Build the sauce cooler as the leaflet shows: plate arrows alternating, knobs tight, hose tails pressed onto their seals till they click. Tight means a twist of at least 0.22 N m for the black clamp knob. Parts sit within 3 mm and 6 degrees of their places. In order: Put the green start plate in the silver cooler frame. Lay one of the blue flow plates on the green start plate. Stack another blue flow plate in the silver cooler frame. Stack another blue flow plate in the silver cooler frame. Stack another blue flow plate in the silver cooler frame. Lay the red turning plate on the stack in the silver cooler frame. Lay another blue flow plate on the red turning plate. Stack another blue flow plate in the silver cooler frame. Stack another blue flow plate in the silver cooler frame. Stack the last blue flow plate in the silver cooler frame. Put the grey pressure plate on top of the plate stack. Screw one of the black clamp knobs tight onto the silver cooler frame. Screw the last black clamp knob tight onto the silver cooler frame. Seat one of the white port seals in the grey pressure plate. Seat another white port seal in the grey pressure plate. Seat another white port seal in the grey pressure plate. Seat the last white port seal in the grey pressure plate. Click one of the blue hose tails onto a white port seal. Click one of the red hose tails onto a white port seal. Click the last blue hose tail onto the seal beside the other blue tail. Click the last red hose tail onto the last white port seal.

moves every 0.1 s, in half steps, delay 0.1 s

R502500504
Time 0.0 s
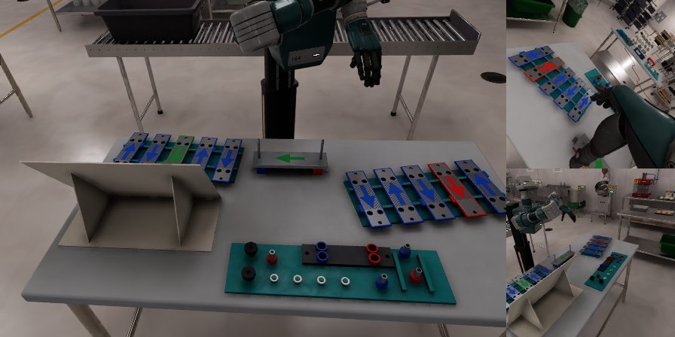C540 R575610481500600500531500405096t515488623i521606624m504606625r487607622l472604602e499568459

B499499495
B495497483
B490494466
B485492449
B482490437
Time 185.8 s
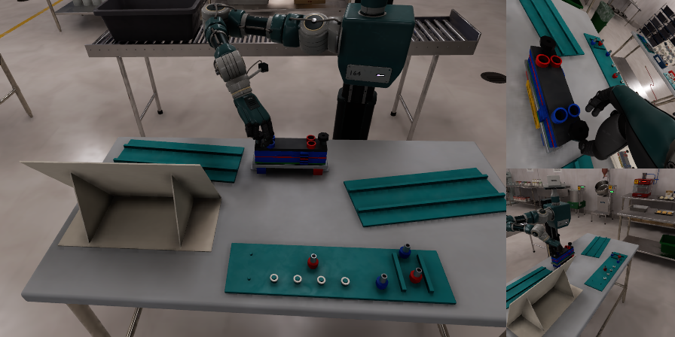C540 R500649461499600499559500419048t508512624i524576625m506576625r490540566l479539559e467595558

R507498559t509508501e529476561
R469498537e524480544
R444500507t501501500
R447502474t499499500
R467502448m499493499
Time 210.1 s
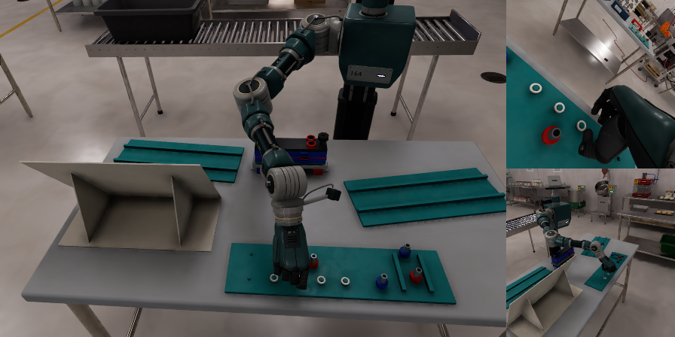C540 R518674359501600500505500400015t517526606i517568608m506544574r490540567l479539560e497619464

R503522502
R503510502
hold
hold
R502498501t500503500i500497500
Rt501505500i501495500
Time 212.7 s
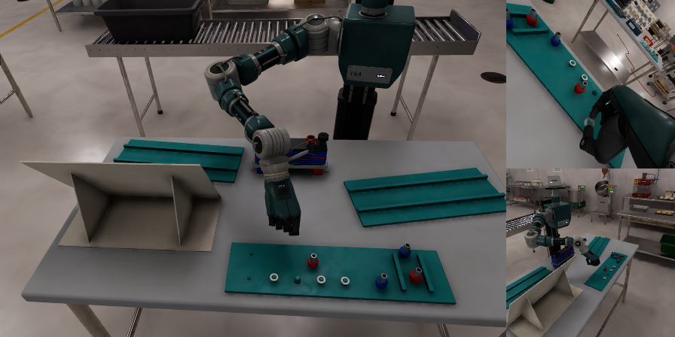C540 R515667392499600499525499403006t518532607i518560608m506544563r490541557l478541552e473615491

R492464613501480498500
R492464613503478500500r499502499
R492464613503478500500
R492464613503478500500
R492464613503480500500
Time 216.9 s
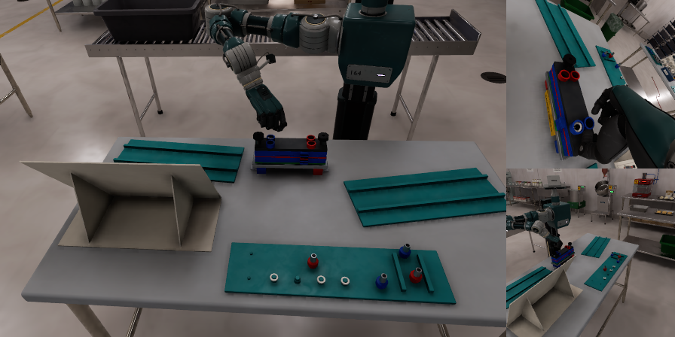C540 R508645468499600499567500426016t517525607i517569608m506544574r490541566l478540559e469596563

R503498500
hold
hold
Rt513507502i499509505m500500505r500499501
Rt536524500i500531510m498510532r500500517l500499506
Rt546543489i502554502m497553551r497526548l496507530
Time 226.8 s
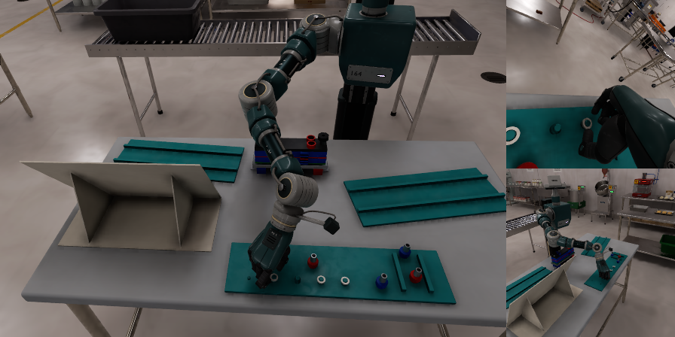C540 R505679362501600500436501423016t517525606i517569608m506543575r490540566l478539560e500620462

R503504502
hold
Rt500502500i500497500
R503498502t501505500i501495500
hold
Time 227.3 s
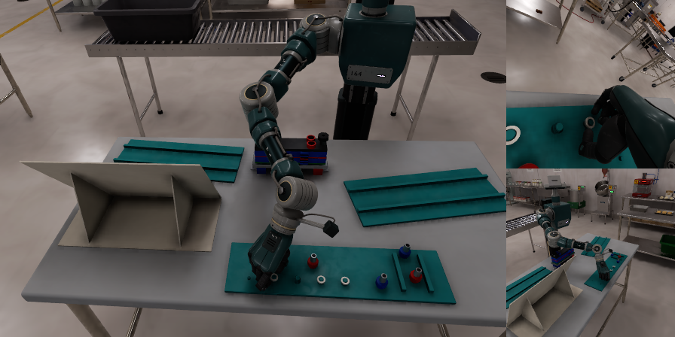C540 R505680361501600500436501423014t517526606i517567608m506543575r490540566l478539560e501621462

Ri501495500
Ri500495500
Rt500501500i500495500
Rt500502500i500495500
Rt500501500i500499500
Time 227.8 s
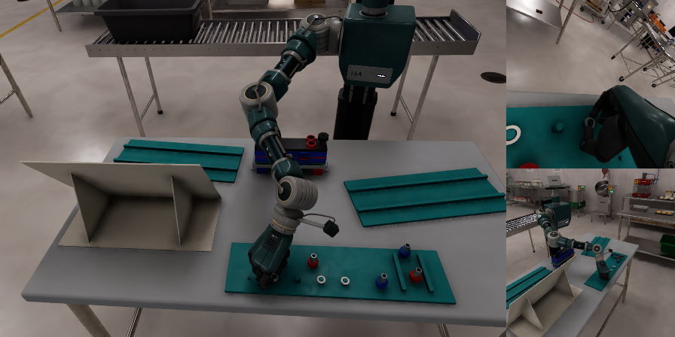C540 R505680362501600500436501423006t518531606i518560608m506543574r490540566l478539560e501621462

Rt500501499i500498499m500500499r500500499l501500499
Rt500504498i501496497m500500497r500500497l501500497
R503498502
R503488502t500505498i501494498m500500497r500500497l501500497
R502476501m500500497r500500497l501500497
R503454502m500500497r500500497
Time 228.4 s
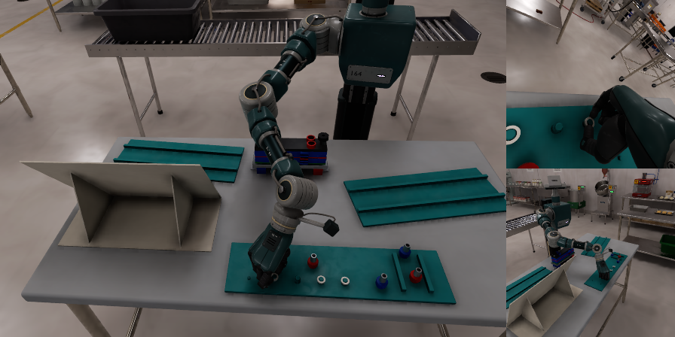C540 R505679362501600500436501423005t518532607i518560608m506543571r490540562l479539556e500621462

R503438505500498500500m500500497r500500497l500500498
R508432522500484500500m500500497r500500497l500500498
R515438540500472500500e448474533
R516454551500464500500m500500497r500501498l500501498e443480544
R519470553500460500500
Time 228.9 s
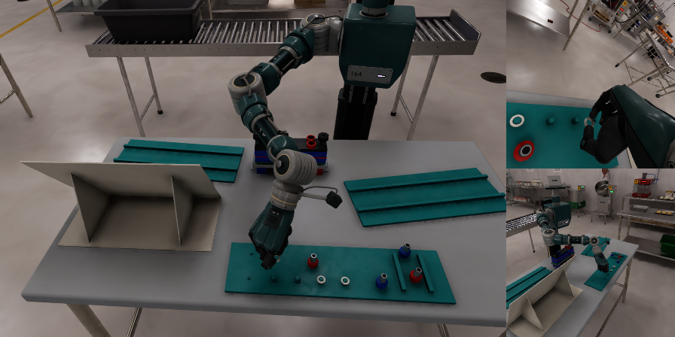C540 R507664367501600500446500416005t518532607i518560609m506544566r491540558l479539553e493615466

R520482552501458498500
R520486552501458498500m500501498r499501499l500501499
R519488553503460500500
R521488554502460501500t500503498i501495497m500501499r499502499l500501499
R522486553501460498500t500504497l500501500
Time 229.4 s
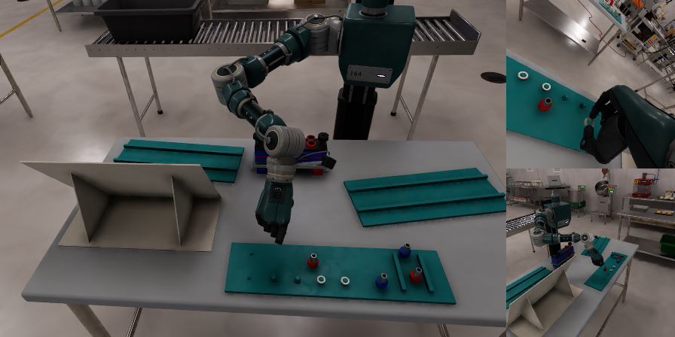C540 R511660380500600500480501402006t518532607i518560609m506545563r490541557l478541551e481614479

R520486552501458498500i501494497
R519486553501458498500t500504498i501495498e472490542
R519488553500460500500i501494497e476488537
R519486553500460500500
R520488552501460498500
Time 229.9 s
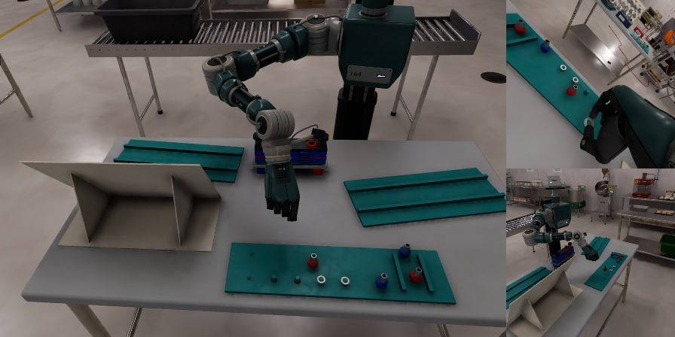C540 R515657394500600500516500401006t517532607i518560609m506545563r490543556l478542551e473612490

R519486553501460498500
R517488549501462498500
R512492533501476498500
hold
R504498501
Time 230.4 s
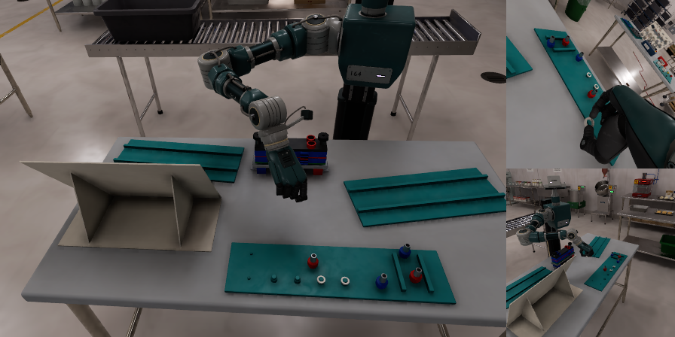C540 R519654405500600500544500410006t517532607i518560608m506545563r490543556l478542551e469611498

R503498500502500501500
hold
hold
R510494523500484500500
R517490544500468500500
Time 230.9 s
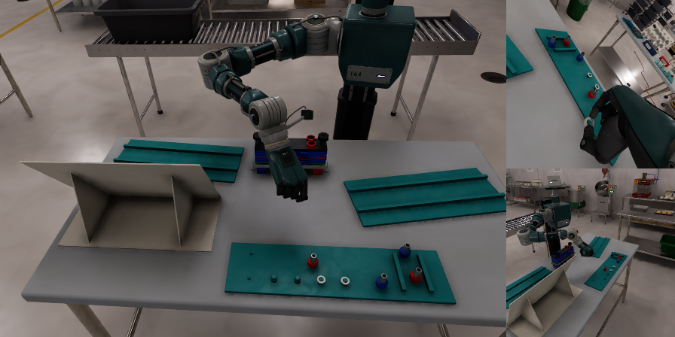C540 R519654405500600501544501410006t517532607i518560608m506545563r490543556l478542551e470611498

R519486553500460500500
R519486553500460500500
R520486552500460500500
R522486553500458500500
R521488554501458498500
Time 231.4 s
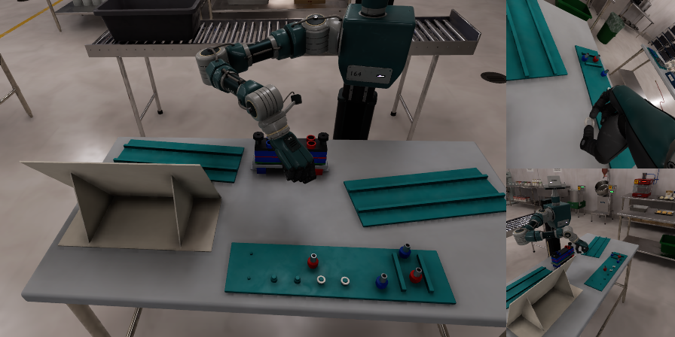C540 R523651418499600500573501431006t518532607i518560608m506545563r490543556l478542551e467611504

R519488553501460498500
R519486553503460500500e496490512
R520486552502460501500
R520486552500460500500
R519488553500460500500
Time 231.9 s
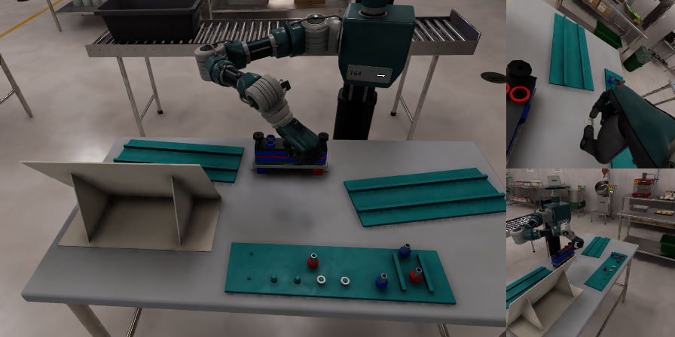C540 R528648431499600500592501462006t518532607i518560608m506545563r490543556l478542551e466609507

R519488553501460498500
R520486552503460500500
R520486552502460501500
R520488552500460500500
R519490553500460500500
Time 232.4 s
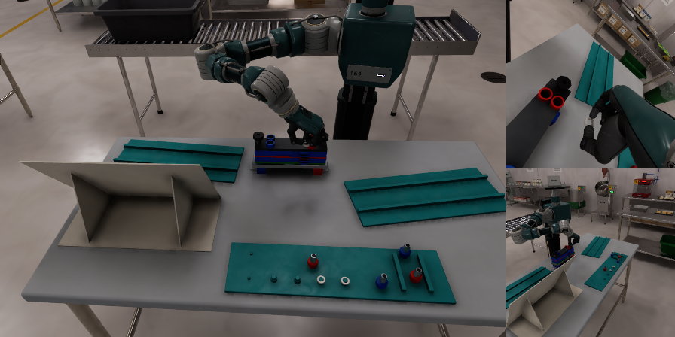C540 R533645445499600499600501497006t518532607i518560608m506545563r490543556l478542551e466609509

R519492553500460500500
R522496553500460500500
R520500552503460500500
R520506552503460500500e501500496
R519512548500462500500
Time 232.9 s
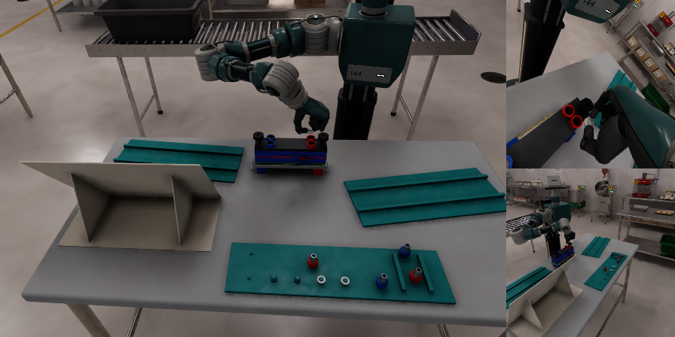C540 R537644458499600499595501532006t518532607i518560608m506545563r490543556l478542551e466610509

R516524541500468500500
R512534533500476500500
R508536519
R504530508
R502518501
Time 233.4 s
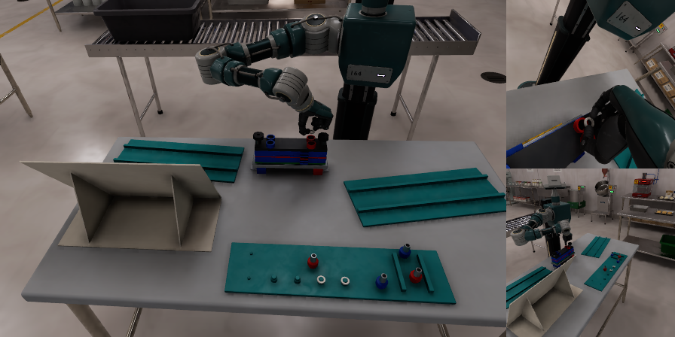C540 R540651466499600498586501552006t518532607i518560608m506545563r490543556l478542551e466612508

R503506500500500500500
hold
hold
R504506501509500502500
R504512501516500502500
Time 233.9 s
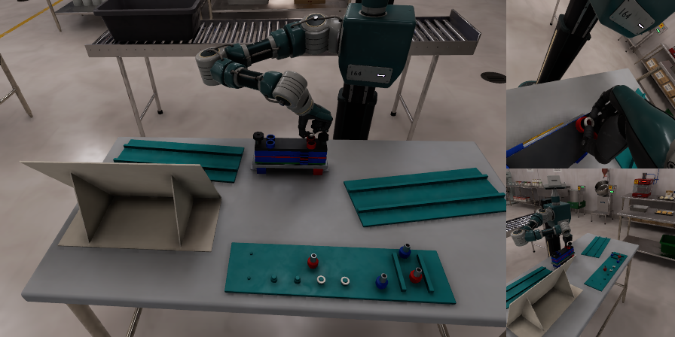C540 R540653466499600499586501552006t518532607i518560608m506545563r490543556l478542551e466613508

R503512500
R502508501504500501500
hold
hold
hold
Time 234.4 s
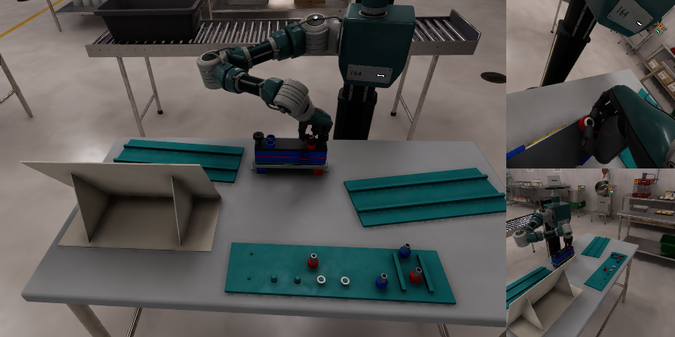C540 R540655466499600506586498552006t518532607i518560608m506545563r490543556l478542551e467615506

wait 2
R504502501t501503498i501496498
Rt500501499i500499499
Rt500499500i500501500
Rt500498500
Rt500497500i500502500
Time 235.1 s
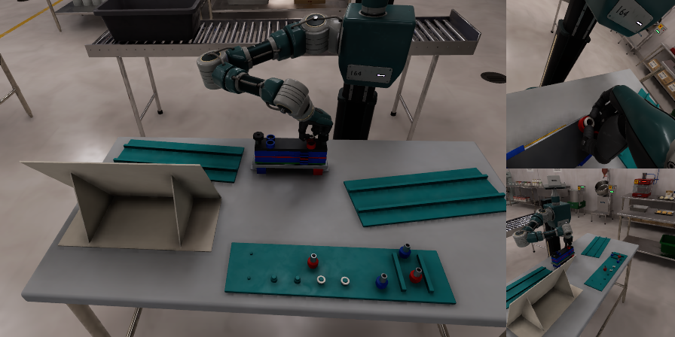C540 R540655466499600506586498552006t518531607i518561608m506545563r490543556l478542551e467615506

Rt500497500i500503500
Rt499495500i499507500m500500502r500499501l500499501
Rm500500503r500499504l500500503
Rm500499509l500499504
Ri500501499r500499507
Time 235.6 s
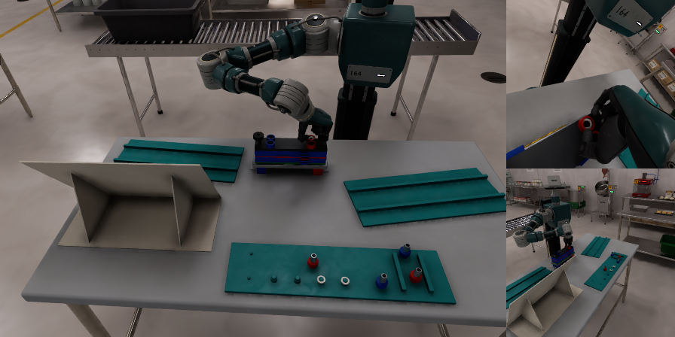C540 R540655466499600506586498552016t517525607i517568608m506544565r490541559l478541553e467615506

Rm500498509l501497504
Rm500501508r500499504l501498503
Rm500502508r500500502l501499503
Rm499503506
hold
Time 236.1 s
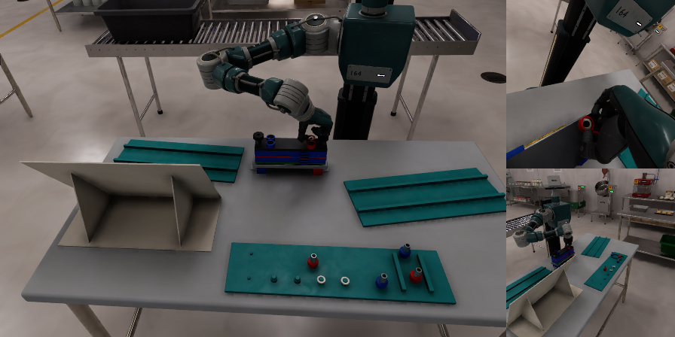C540 R540655466499600506586498552016t517525607i517568607m506543577r490540566l479539559e467615506

R503500500l500500501
R503490500m500501503
R503476500t500497500i500503500m500501502
R498464499499500502500t499492500i499508500m500501499
R492464497496500505500t498487506i498513506m500499495
R485474493492500507500t498486512i498516514
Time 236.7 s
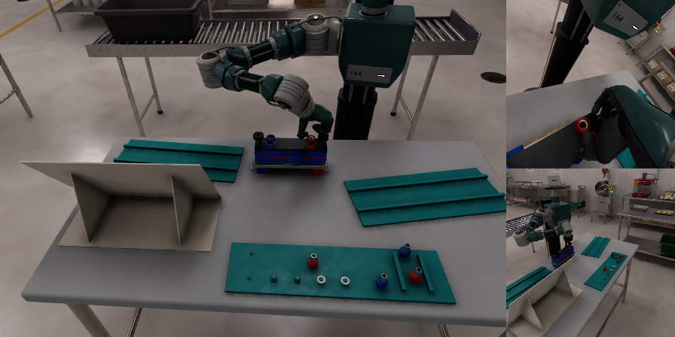C540 R540651465499600506586498552022t517521607i517572608m506545579r490541566l478539560e467613505

R479486488491502508500t499486515i499512515
R474494485490502510500t502490511i500505510
R476498486488502509500t501495505i500504504
R481502488489500507500t501498502
R488504493493500505500t499499500i500502500
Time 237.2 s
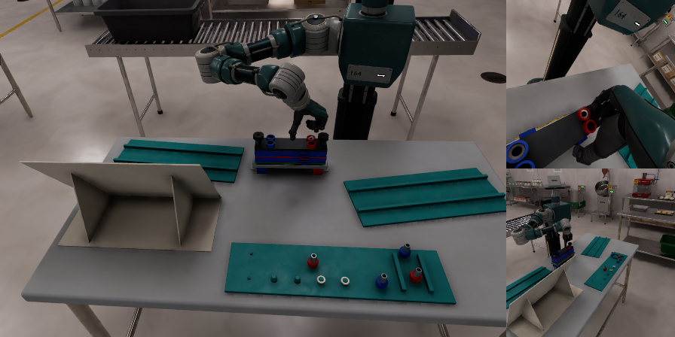C540 R533647462492600498586508550049t516502624i515590625m506543575r490541566l478539560e466611507

Rt499499500
hold
hold
hold
R503504502497500500500
R503510502
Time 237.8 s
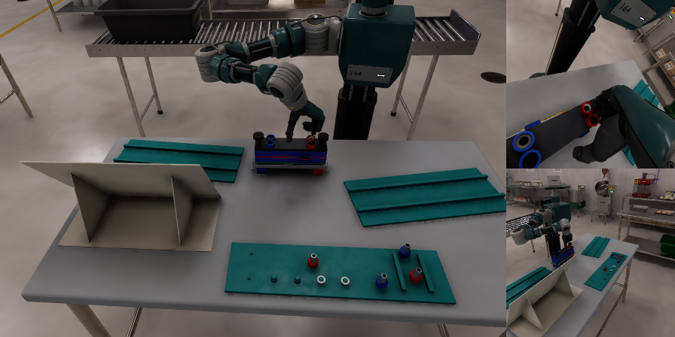C540 R531648461490599495586511550051t515501624i515592625m506543575r490541566l478539560e466610508

R503510502497500500500e497498510
R502510501e499494504
R502506501
R502506501
R502506501
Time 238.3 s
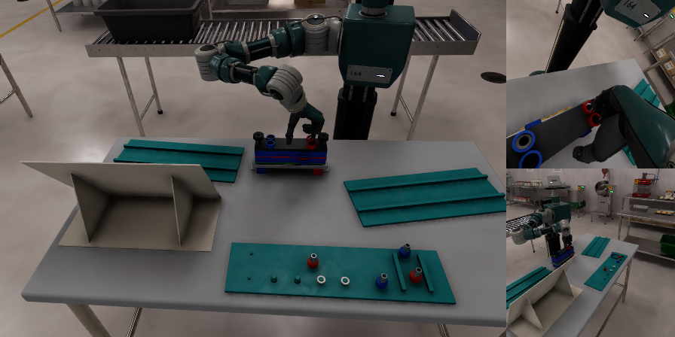C540 R531650461490599493586512550051t515501624i515592625m506543575r490541566l478539560e466610509

R500508500
R500512500
R498514499
R497516500
R497518500i501499501
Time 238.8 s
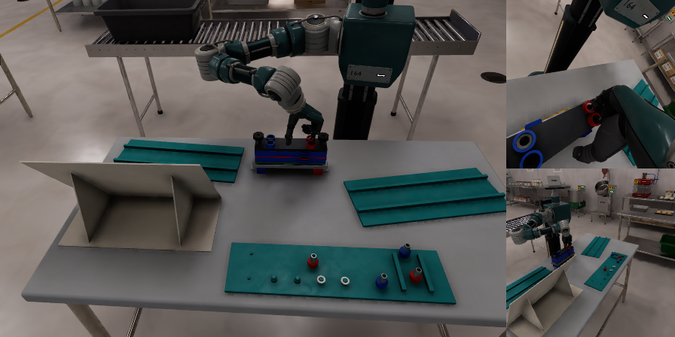C540 R531651461492599494586510550052t515501624i514593625m506543575r490541566l478539560e466610509

R497518500
R497518500
R500512500i502497501
R502504501
R502494501i503495501
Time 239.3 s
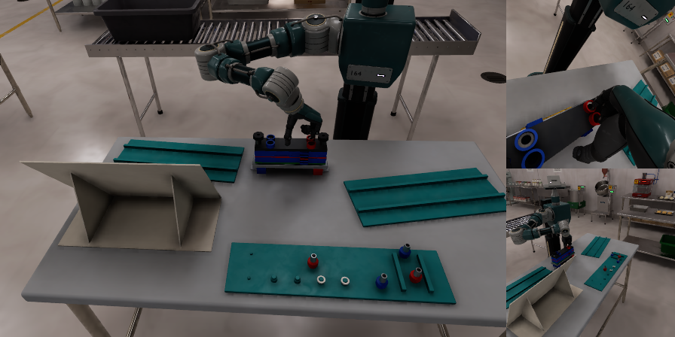C540 R530651461493600494586509550052t515501624i514594625m506543575r490541566l478539560e465610510

R502484501
R503476502
R503476502i500497501
R503484502i499501500
hold
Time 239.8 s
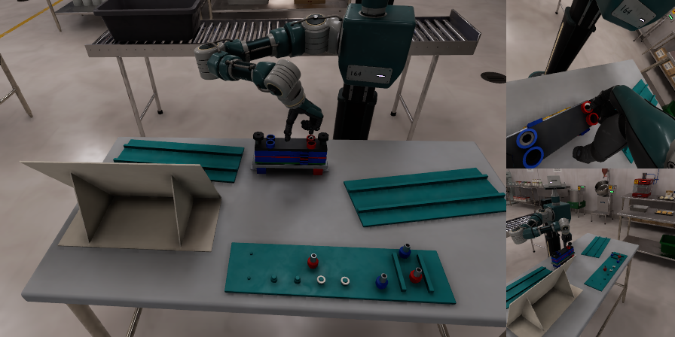C540 R530646461490599493586512550050t515501624i516589626m506543575r490541566l478539560e465609509

Ri499502499
hold
R504502501
R504510498
R502518497
R502522497
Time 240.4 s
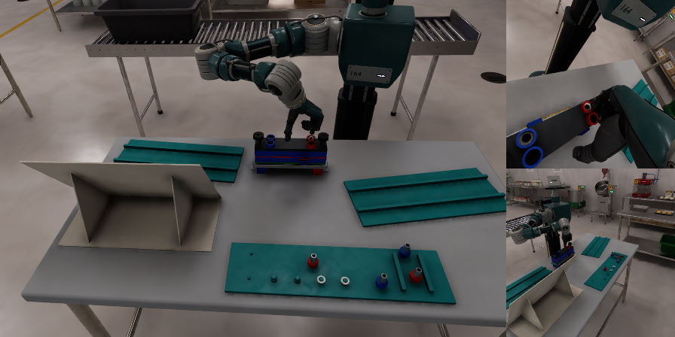C540 R530648460490599493586512550051t515501624i515591625m506543575r490541566l478539560e466609509

R504520498
R506510502
R506504505
R504502508
R501502508
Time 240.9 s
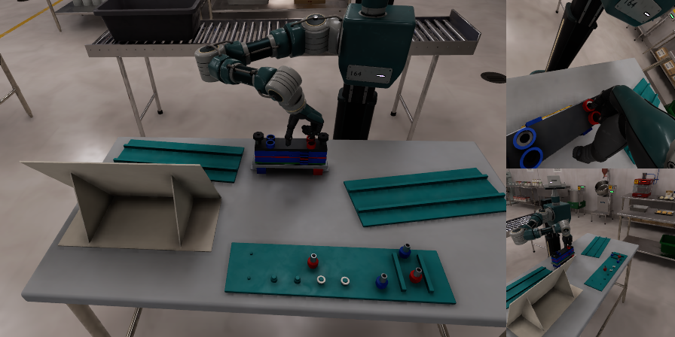C540 R531651460490599493586512550050t515501624i515590625m506543575r490541566l478539560e466611509

R499504507i500502500
R499504504i500503500
R497504500
R497504498i500504500
R500504497
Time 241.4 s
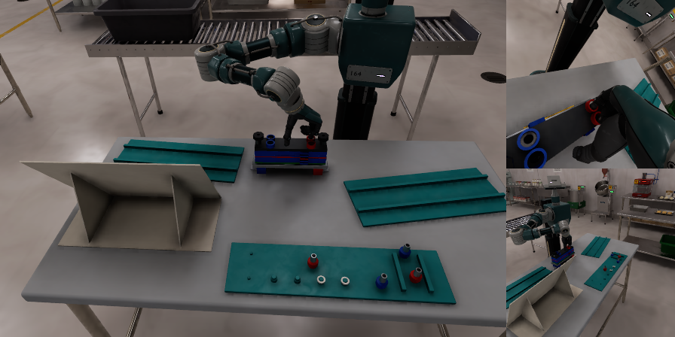C540 R530652461490599493586512550051t515501624i515591625m506543575r490541566l478539560e465611510

R504504495
R507504495
R510502497499500502500
R510500500
R510502503
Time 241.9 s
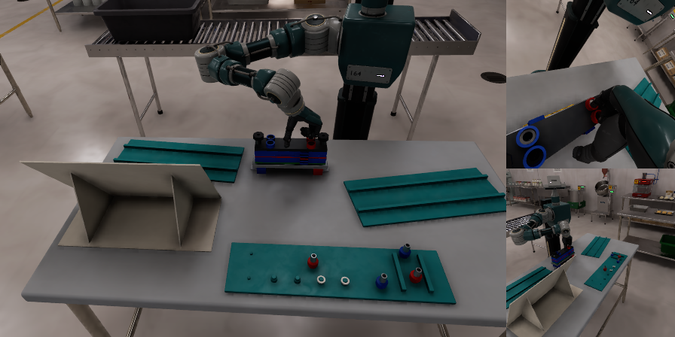C540 R530652460490599493586512550050t515501624i516590626m506543575r490541566l478539560e466611509

R508502506i498504499
R505502507i498506499
R502500507
R499500504i499508498
R500494503i499508498
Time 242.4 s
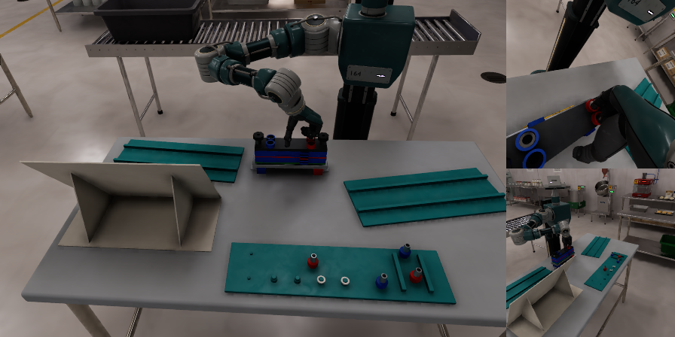C540 R530653461490599493586513550050t515501624i515589626m506543575r490541566l478539560e466611510

R502488501i500508498
R503480500i500508499
R506474499
R507474501
R506478499i500499500
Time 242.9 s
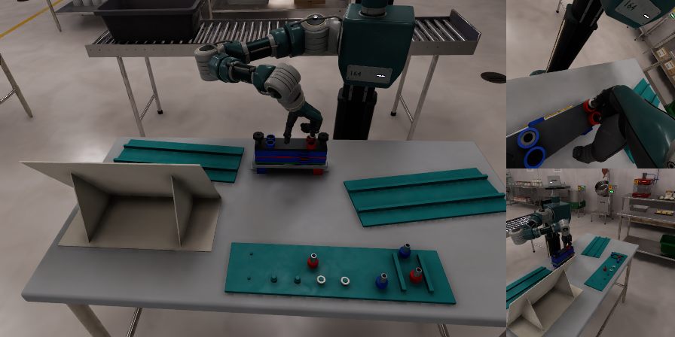C540 R530649461489599493586513550054t515501624i514597624m506543575r490541566l478539560e466610510

R503486500i501495501
hold
Ri500497501
hold
R503500502500498500500t500502500i500496498
R511500506501486498500t500506495i500491489
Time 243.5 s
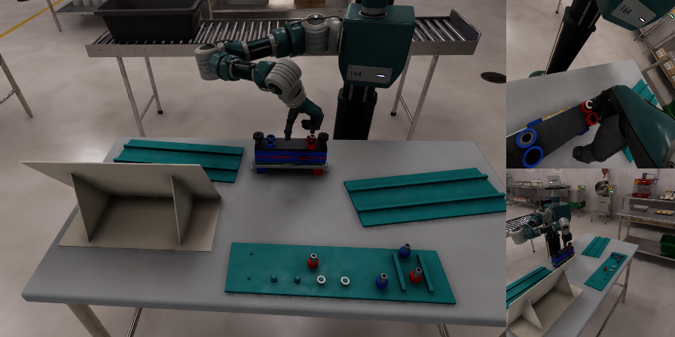C540 R530646461489599493586513550051t515501624i515592625m506543575r490541566l478539560e466609509

R520500510505474497500t500511488i501487483
R526500513505466497500t501511484i501490486e509502469
R526500513505464497500t501509487i502490493
R526500515507462495500t501511493i501491498
R526502515507462495500t500506499i500498499
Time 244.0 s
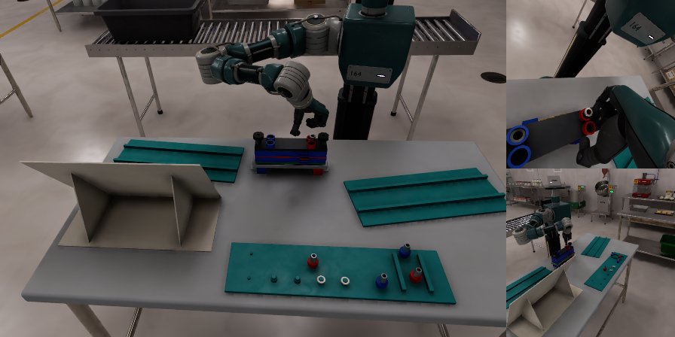C540 R535647463494600494573509568029t516515609i516575608m506543575r490541566l478539560e468610503

R527502514507462495500t500509498i501491497m500500497r500500498l501500498
R527502514507464495500t500501499i500498500m500500499r500500501l501500500
R521508512505470497500t500500499r500500501
R515512510504478498500t501500500l500500501
R511510506t501505499i501493498m500500499r500500499l500500499
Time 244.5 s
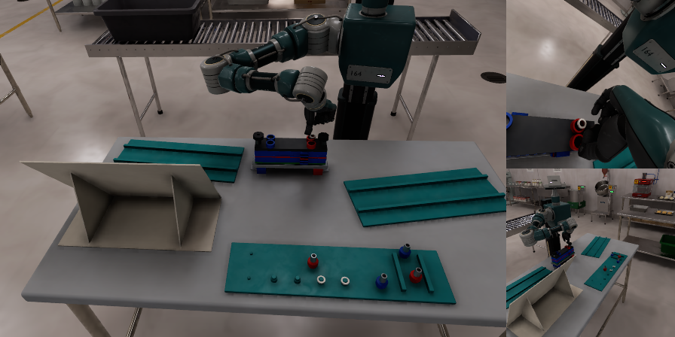C540 R541648466499600498548502588017t517524606i517568607m506543573r490540566l479539559e472613493

R506504502500496500500t500501500i500500501m500500501r500499500l500501500
Rt500500501i500501501l500500501
R502498501t500499501r500500501l500500501
R502502501
R502518504
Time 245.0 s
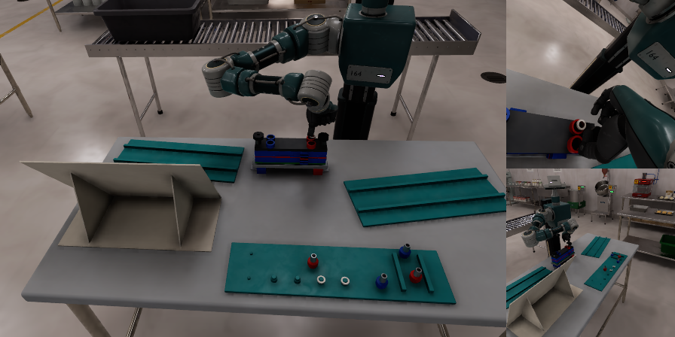C540 R542649467500600499543501590015t517525606i517568608m506543574r490540566l479539560e473614491

R502534504501502498500
R502534504
R502524501
R503512502
hold
